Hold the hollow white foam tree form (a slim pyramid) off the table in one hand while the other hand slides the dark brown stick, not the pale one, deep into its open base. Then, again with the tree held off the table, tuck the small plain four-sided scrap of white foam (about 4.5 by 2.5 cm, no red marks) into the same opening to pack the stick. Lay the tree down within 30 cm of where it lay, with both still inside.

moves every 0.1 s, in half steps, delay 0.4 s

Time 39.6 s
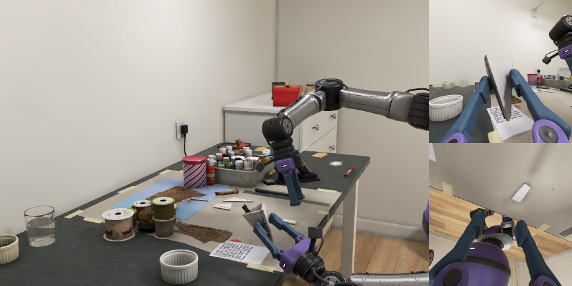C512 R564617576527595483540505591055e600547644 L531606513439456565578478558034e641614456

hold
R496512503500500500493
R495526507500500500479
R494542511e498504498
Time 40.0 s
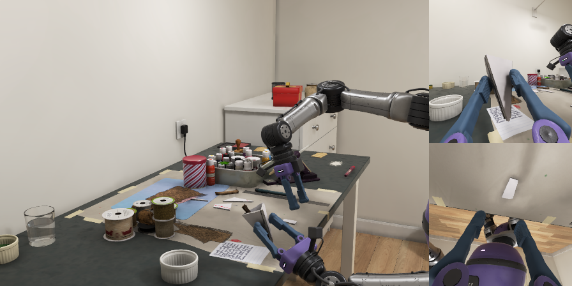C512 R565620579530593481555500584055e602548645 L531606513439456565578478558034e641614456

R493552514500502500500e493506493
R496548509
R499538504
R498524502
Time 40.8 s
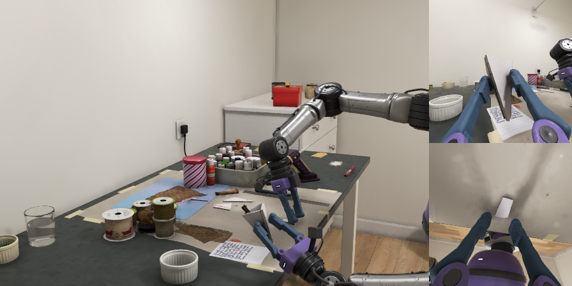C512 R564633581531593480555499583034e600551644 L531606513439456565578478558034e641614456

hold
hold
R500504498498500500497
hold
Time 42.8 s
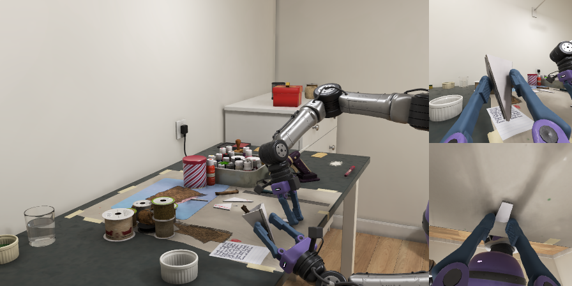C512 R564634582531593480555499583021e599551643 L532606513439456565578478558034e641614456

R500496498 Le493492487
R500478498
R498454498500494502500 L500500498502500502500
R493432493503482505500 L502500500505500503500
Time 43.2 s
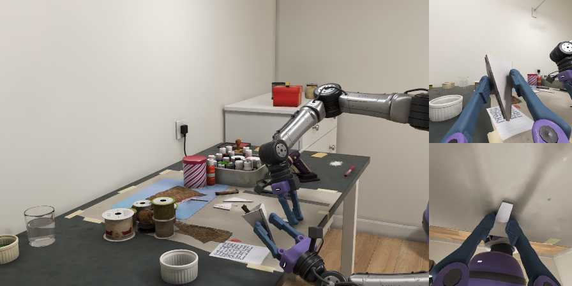C512 R564634582531593480555499583021e599551643 L532606513439456565578478558034e641613455

R487426486506466511500 L500500498505500503500
R478440480509450514500 L500502498505500503500
R473456477512438518500e463470459 L500500498505500505500
R470460473514432520500e465464456 L500502498505500505500
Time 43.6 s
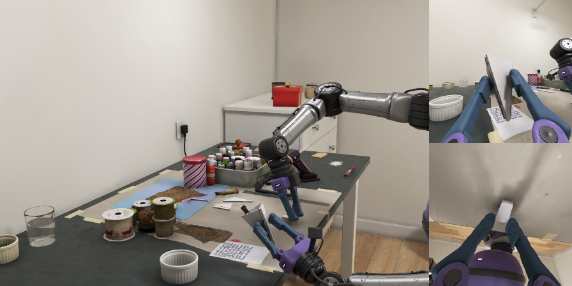C512 R563629581530593481554500584021e600550644 L531606513439455565578478558034e640612454

R470460471514432520500 L500502498505500503500
R470460473514434520500 L500500500507500503500e489490506
R468460474514434518500 L500500500507500503500
R468458472517432515500 L500500498505500503500
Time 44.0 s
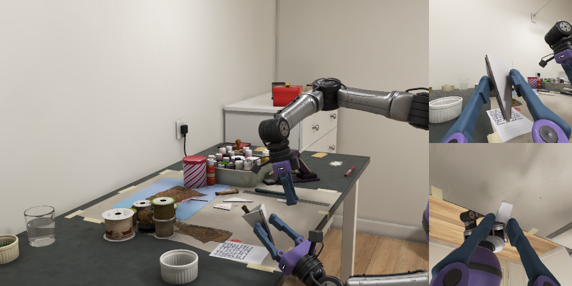C512 R559616577524597497521498598021e595544639 L531606513440451563579478557034e639611457

R468458472523432514500 L500500498505500503500
R468458472525434511500e480466453 L498500498503500504500
R470460473525436511500e485466456
R468458472525434511500e490468461 L500500500
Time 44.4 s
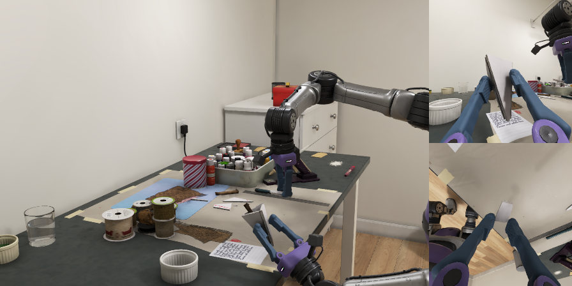C512 R551606571504598518465485592021e588537628 L531607513442446561580477556034e636609459

R467456470527434511500e492468463
R467456470529436511500
R467456470531438510500
R465456470535440511500
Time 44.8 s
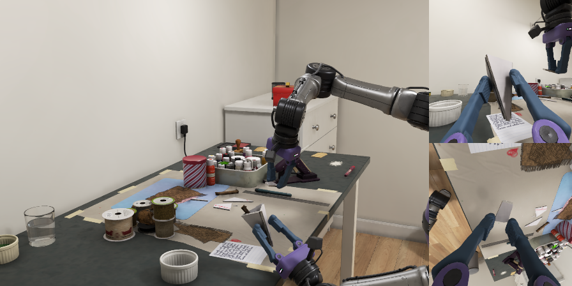C512 R545598565485594531431468564021e585531620 L531607512443444560580478556034e635608461

R465454468537440511500
R469458466539440510500e501468467
R471464457541442512500
R474476442544446514500
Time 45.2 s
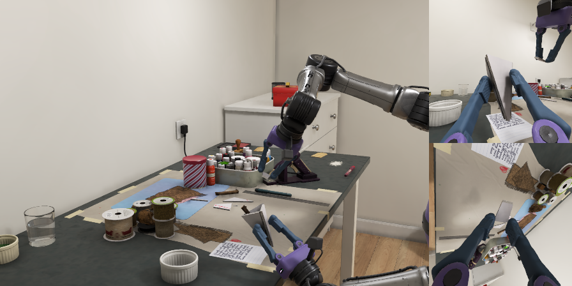C512 R537588559461584537413453516021e583525612 L531607512443444560580478556034e635608461

R475488429548448515500
R477494425550452516500
R478494423550456516500e497488415
R480494420553456518500e499494414
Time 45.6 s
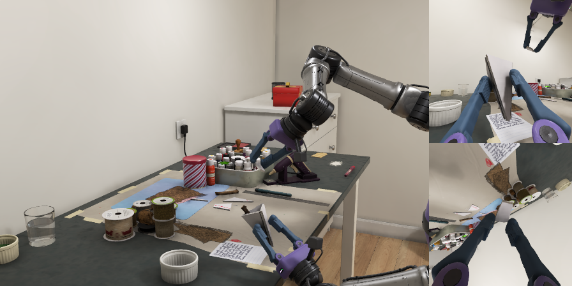C512 R530578551437568537422450462021e583518604 L531607512443444560580478556034e635608461

R479494418553458520500e494514430
R480498422551460520500e487534447
R483508434542466518500e487540464
R487530458527476511500e484546481
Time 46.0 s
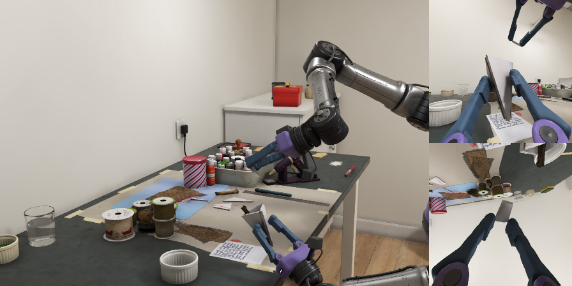C512 R524576532416543531453469417021e582515583 L531607512443444560580478556034e635608461

R494544479515488505500e484544491
R497538495e491530494
R500526500500498500500
R500512502
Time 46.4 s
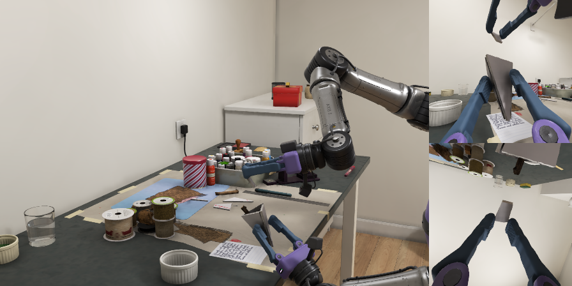C512 R520576517405524520479495402021e580521574 L531607512443444560580478556034e635608461

hold
R500500500
hold
R500502500498500498500
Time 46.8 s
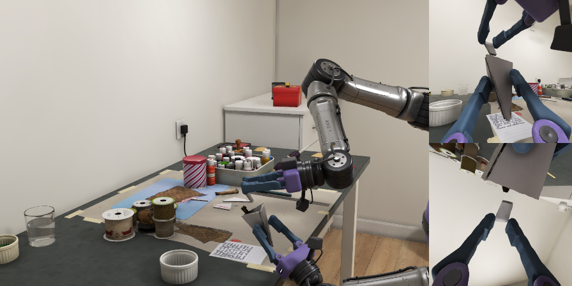C512 R519584515403520516484501401021e577528572 L531607512443444560580478556034e635608461

R499506504493502495500
R496512509488504490500
R495520513483506485500
R498524513482508483500
R505526505487504488500
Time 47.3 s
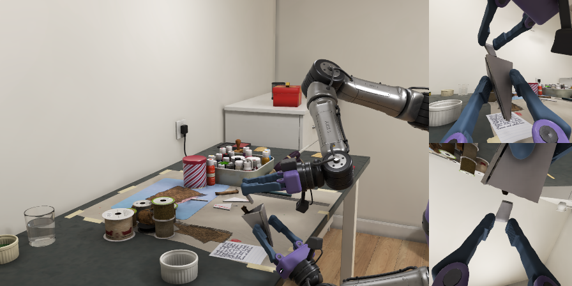C512 R519584515403521515484500401021e577529573 L531607512443444560580478556034e635608461

R510526500495502495500
R512522498
R511518496
R511516496
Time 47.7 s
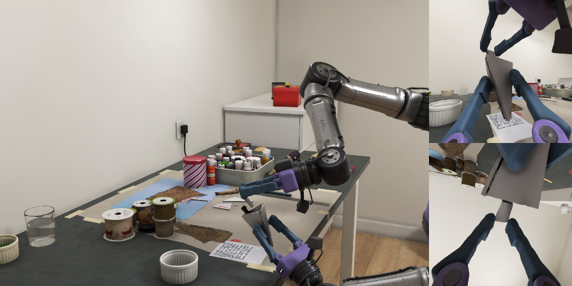C512 R519588517407532516480491403021e576531577 L531607512443444560580478556034e635608461

R508512498
R506508499
hold
R502502500
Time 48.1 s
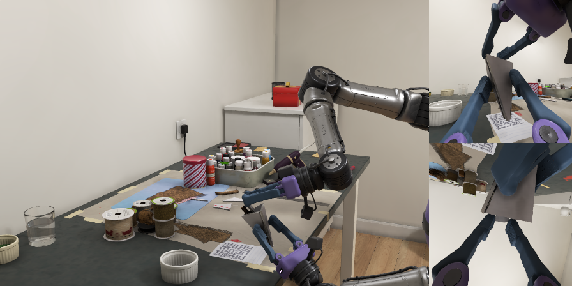C512 R521593517408535516479489403021e576533576 L531607512443444560580478556034e635608461

hold
hold
R500500500500500500516
hold
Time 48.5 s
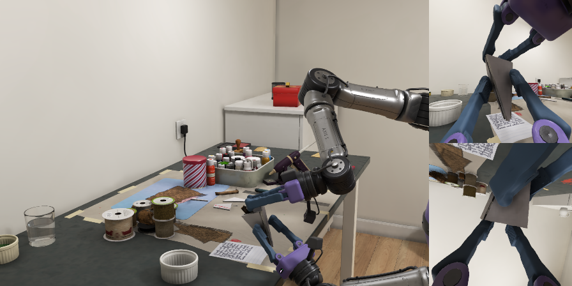C512 R522595516408535516479489403021e575534576 L531607512443444560580478556034e635608461

hold
hold
hold
hold
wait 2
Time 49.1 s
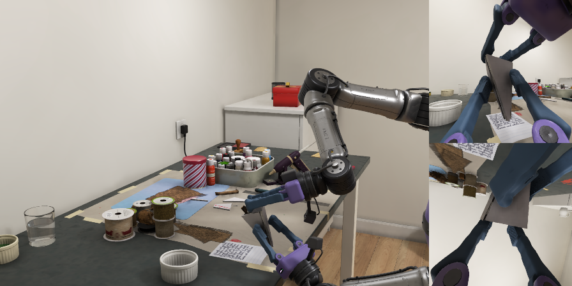C512 R523595516408535516479489403036e575535576 L531607512443444560580478556034e635608461

R500480502
R501458506498500498500
R501440516494502493500e508458531
R502438528487506486503e512454547
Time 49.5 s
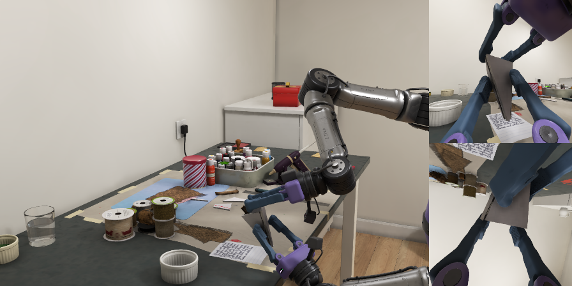C512 R523595516408535516479489403037e575535576 L531607512443444560580478556034e635608461

R504462548476512470503e510474578
R506492568465518456504e509498604 L500502502
R503506577457520450500e514508611 L506500511492502500500
R505508576457520448500 L517496521481504498500
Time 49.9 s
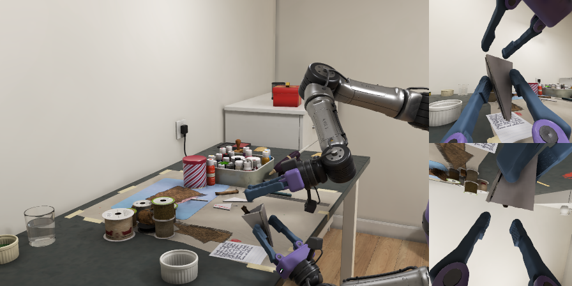C512 R523587518409537516478488403037e576529580 L531607512443444560580478556034e635608461

R507506576457520450500 L530490539469508496500e525520434
R507506576457520450503 L542490555456514495500e516504419
R507508574457520450500 L539500560450516494500e499484425
R506508572459520449500 L529512553450514496500e477462437
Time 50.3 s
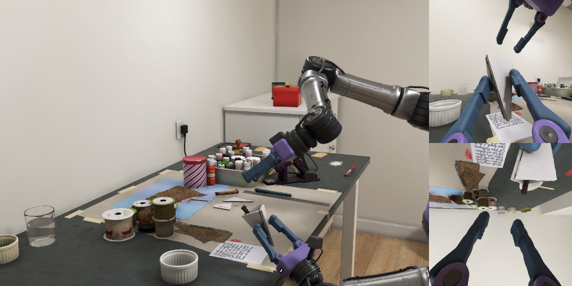C512 R524583532426566513461473412041e579527600 L532607513443446562580479556034e636609460

R508506572459520449500 L516524550450514496500e460440453
R508504572457520448503 L505536546448516494500e447424472
R507504574457520448500 L501540543448516494500
R507502574457520450500 L500540541448514494500
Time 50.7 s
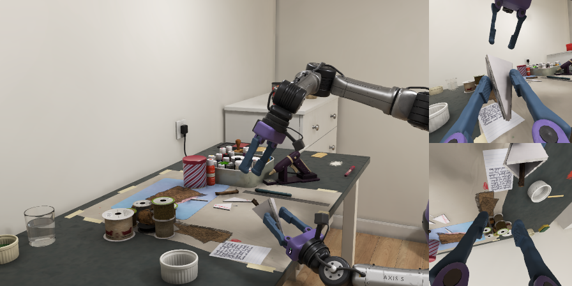C512 R526585548458590496436467430044e585532622 L539605524447470579584493553034e639610444

R508500570459520449500 L500540541448514494500
R507500566462518453500 L499542537452514495500
R504500550470514463500 L499546527462510495500
R502500532479508476503 L501550516475506497500
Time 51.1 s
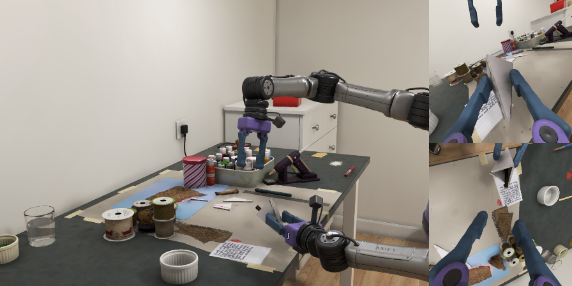C512 R527586565492595469416477451047e592540634 L542613535456504590590509543034e629595438

R503500514489504488500 L502546508
L500540502
L500528500
L500514500
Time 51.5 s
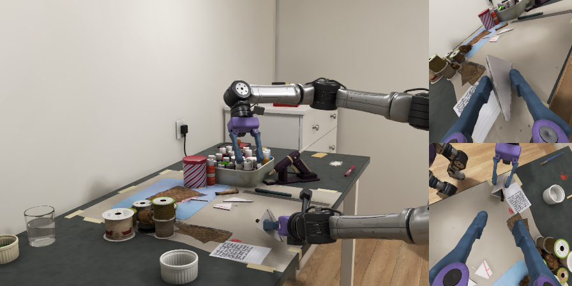C512 R529586579517580442405496468047e594546638 L541622542465537586594518530033e619577445

R500500500
hold
hold
L500502500500500500525
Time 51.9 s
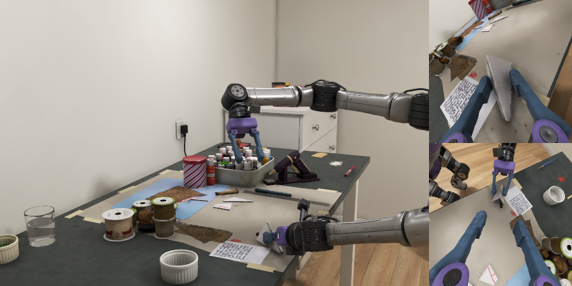C512 R529586581520576438405500470050e594547638 L541631543467541585594519528033e619581450

hold
hold
L500500500
hold
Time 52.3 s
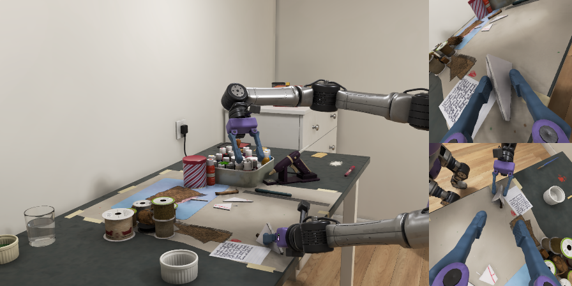C512 R529586581520576438405500470050e594547638 L542631543466540585594519528034e619581450

hold
L504500501
L505494497
L506480489
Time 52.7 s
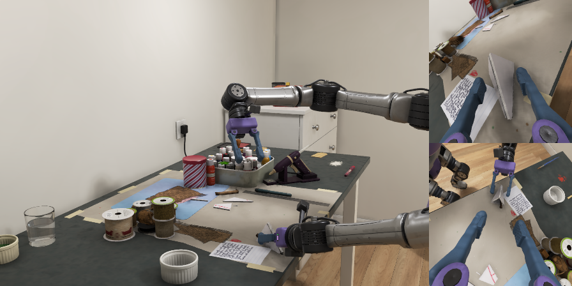C512 R529586581520576439405500470050e594547638 L541631543466540585594519528057e619581450

L508466478
L511452471
L513438463
L513440465
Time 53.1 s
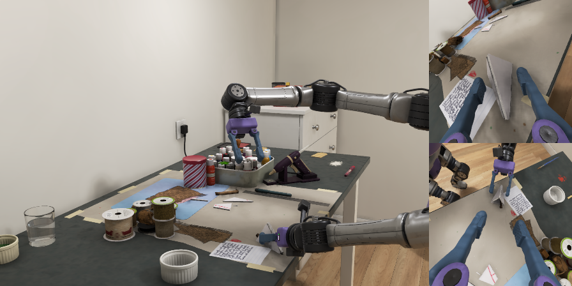C512 R529586581520576438405500470050e594547638 L542631543467541585594519528058e619581449

L511456473e503454463
L507476486e500470482
L503490495e499488494
hold
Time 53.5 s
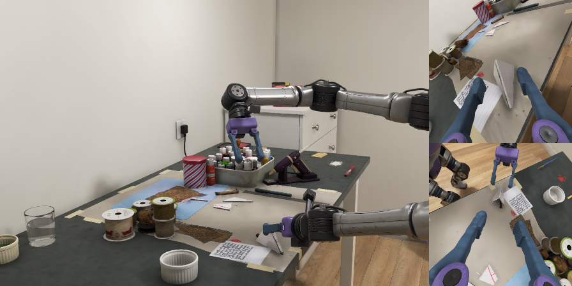C512 R529586581520576438405500470050e594547638 L544620536466541585594519528058e619572438

hold
hold
hold
hold
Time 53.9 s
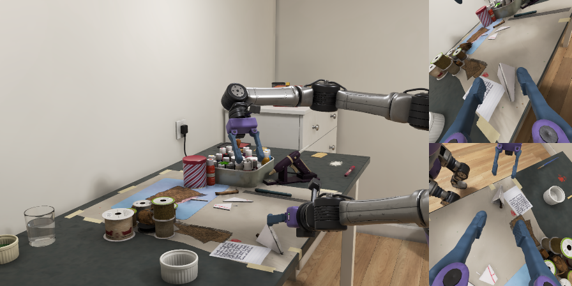C512 R529586581520576438405500470050e594547638 L546614533466540585594519528058e619565433

hold
hold
hold
hold
